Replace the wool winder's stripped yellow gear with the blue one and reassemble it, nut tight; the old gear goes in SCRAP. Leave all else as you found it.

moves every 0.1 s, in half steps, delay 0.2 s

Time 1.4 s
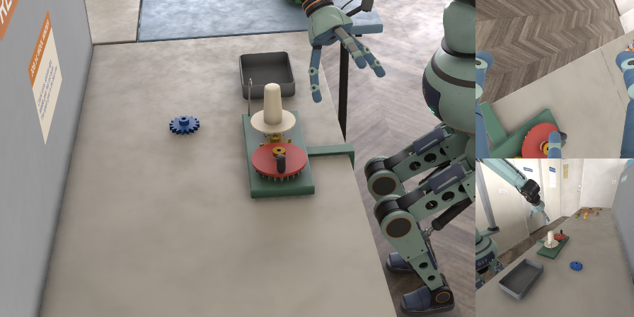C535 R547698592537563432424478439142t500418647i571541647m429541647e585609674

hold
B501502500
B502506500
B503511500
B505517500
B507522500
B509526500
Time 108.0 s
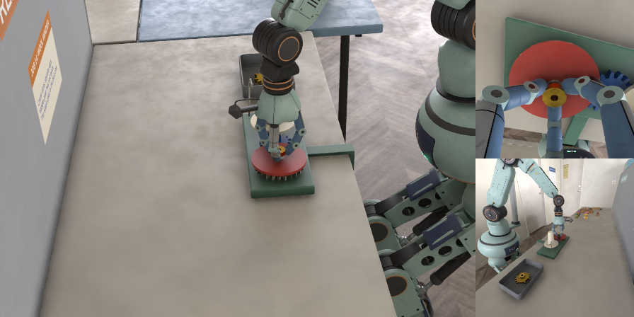C535 R510738587500600500533500594021t500482646i516508646m484509645e564614621

R502498499500496500500t500498500i502500500m499501500
R501500498500442500500t500496500i503501500m497502500
R500500500500404500500t500495500i505503500m495503500
R500500500500390500500t500494500i506503500m495503500
R500500500500388500500t500496501i504503500m497502501
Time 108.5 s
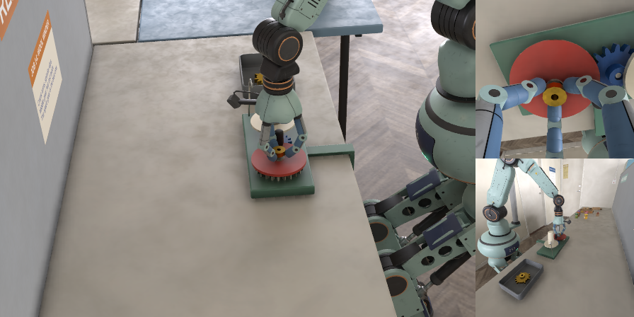C535 R511737587500600500562500578025t500480646i518510647m482510646e564614620

R500500500502390501500
R500500500502388501500
R500500500500388500500
R500500500500388500500
R500500500500388500500
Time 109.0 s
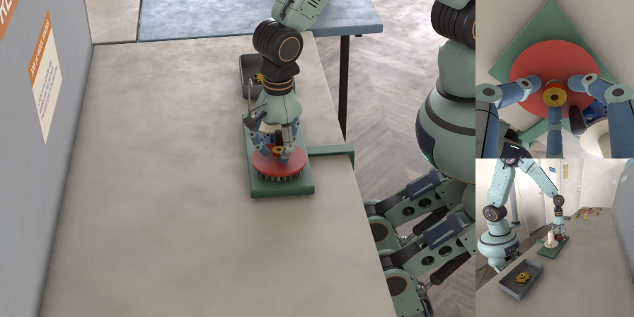C535 R511738587500600501457499590037t500473647i523513646m477513647e564614620

R500500500502388501500
R499500502502390501500m500501500
R500500500500388500500
R500500500500388500500
R500500500502388501500
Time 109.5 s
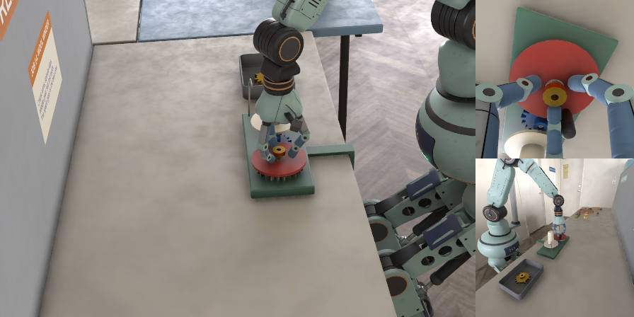C535 R511738587500600500400500507037t500473647i523513646m477512647e564614621

R500500500502388501500
R500500500502388499500
R498500499502388499500
R498500499500388500500
R500500500500388500500
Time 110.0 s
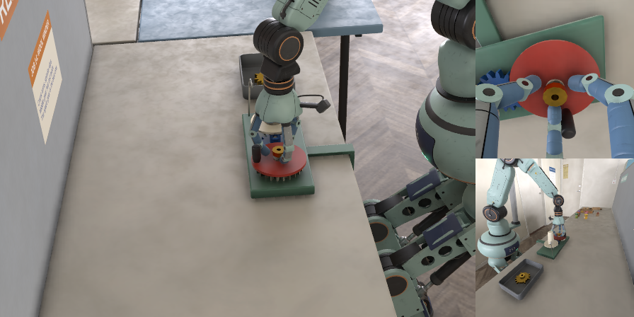C535 R511738587500600500443500418037t500473647i523513646m477513647e564614621

R502500501502388501500
R501500498502388501500
R501500498500388500500
R500500500500388500500
R500500500502388501500
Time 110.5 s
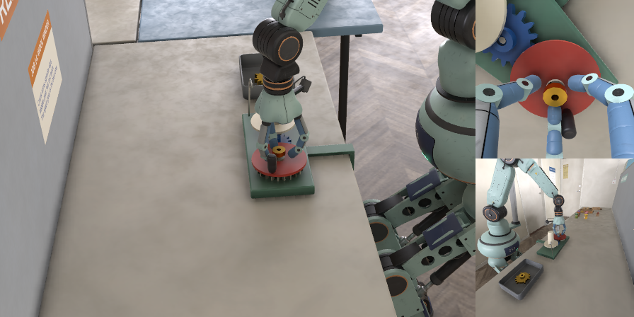C535 R511738587500600500533500406037t500473647i523513646m477513647e564614621

R500500500502388501500
R500500500500388500500t500506500i496498500m505498500
R500500500500388500500
R500500500500404500500t500506500i496498500m505498500
R500500500500448500500t500505500i496498500m505497500
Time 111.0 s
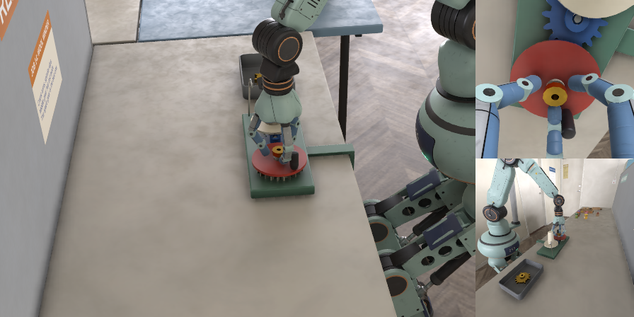C535 R510738587500600500600500491035t500475647i522513646m477513647e564614620

Ri496498500
R502500501499498502500t500503499i498498499m503498499
Rt500507496i493496496m509495495
Rt500510495i490494494m512494493
R499500502501508498500t500509496i491495496m510495495
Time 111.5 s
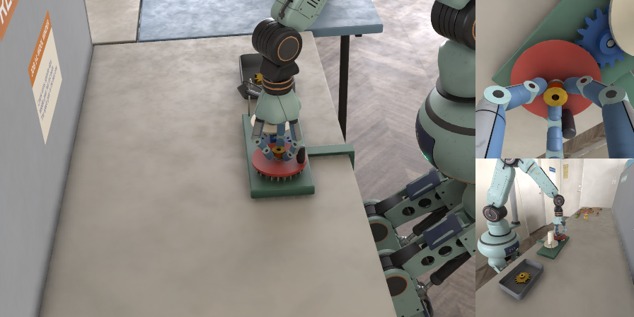C535 R510737587500600500594500534024t500481647i518511647m482510647e564614621

R499498502501546498500t500512495i487493494m514493493
R499498502500588500500t500515493i484491491m517491490
R500500500500608500500t500517491i481489489m520489488
R502498501500614500500t500518490i479488487m522488486
R502498501500614500500t500518490m522488486
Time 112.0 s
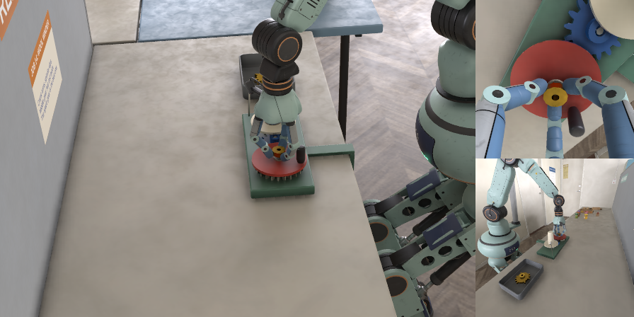C535 R510738587500600500600500503021t500482646i517510646m484509646e564614620

R502498501498610499500i478488486
R502498501498612499500t500519490i478487486m523488486
R502498501500614500500i477487485m523487485
R502498499500614500500
R501498498498610499500
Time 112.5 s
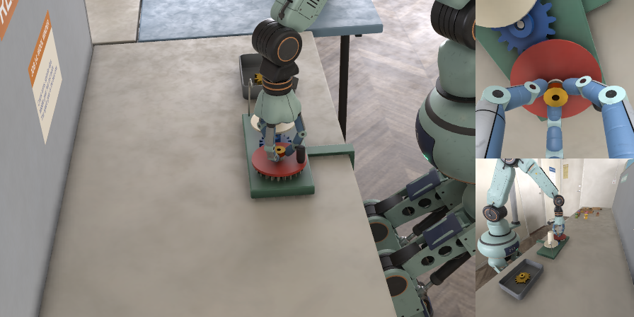C535 R510738587500600500553500415020t500483646i516510645m484509646e564614621

R501498498498610499500
R501498498500612500500
R501498498500612500500
R501498498498614501500
R499498498498612501500
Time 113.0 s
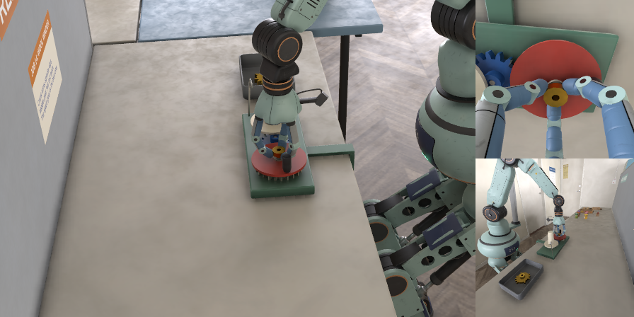C535 R511738587500600500453501412020t500483646i516509645m484508646e564614620

R499498498500612500500
R499498498500612500500
R498498499498612501500
R498498499498612501500m524488485
R498498499498614499500
